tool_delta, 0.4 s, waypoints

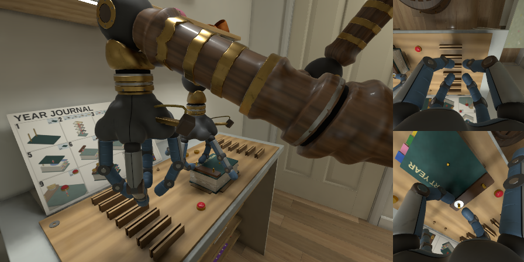R 0 295 548, 1 100 0, -61 0 -79, 31, tips 0 -26 162, 137 0 165, 0 25 162, -139 0 163. L -100 207 298, 0 100 0, 12 0 -99, 34, tips 0 27 179, 26 0 179, 0 -26 179, -26 0 179. Base. Camera 1168, 0 30 95, 100 1 0

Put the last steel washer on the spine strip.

R500501498500500500501t500500500i509500493m501501501r494500494 L500500500500500500501t500500500i500500500m500500500r499500501 B500500500
